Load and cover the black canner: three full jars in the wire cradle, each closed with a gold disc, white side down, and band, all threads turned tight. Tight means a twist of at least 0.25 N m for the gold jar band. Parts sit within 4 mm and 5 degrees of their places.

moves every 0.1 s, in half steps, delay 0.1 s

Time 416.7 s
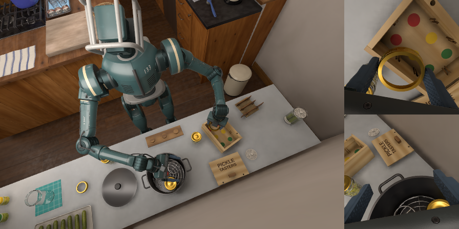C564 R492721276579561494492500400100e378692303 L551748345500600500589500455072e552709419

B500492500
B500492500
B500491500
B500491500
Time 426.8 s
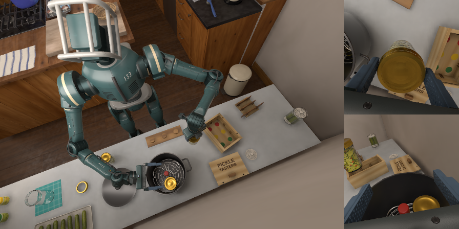C564 R471718268597524509510500400100e355708304 L513713314500600500580500560072e542675381

L460488437500462500500e476478432
L462488438498462499500e473482434
L462488438498464499500e472482441
L461488440500464500500e469474442
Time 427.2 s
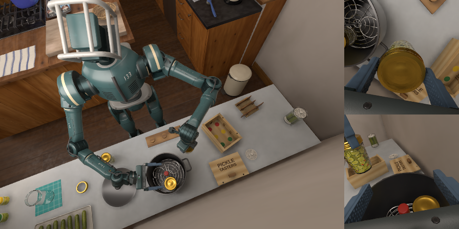C564 R471718268597524509510500400100e355708304 L504710301500600500560499580072e536671367

L462486438500462500500
L462486438498462499500
L461488440498464499500
L461488440497464501500
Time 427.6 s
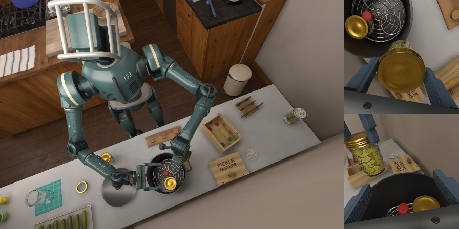C564 R471718268597525509510500400100e355708304 L496708287500600501534499594072e527667353

L462488438497462501500
L463490441500464500500
L465496446500468500500
L474508460498474499500
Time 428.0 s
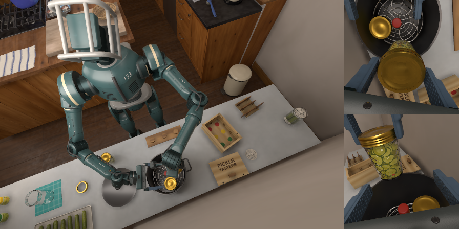C564 R471718268597525509510500400100e355708304 L488707274500600501507499600072e514665342

L486516475498482499500
L495512488
L497502496500498500500
hold
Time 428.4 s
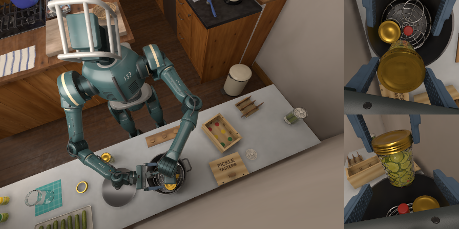C564 R471718268597525509510500400100e355708304 L486710270500600500499500600072e511666340

hold
R521502506
R546504510
R560506510
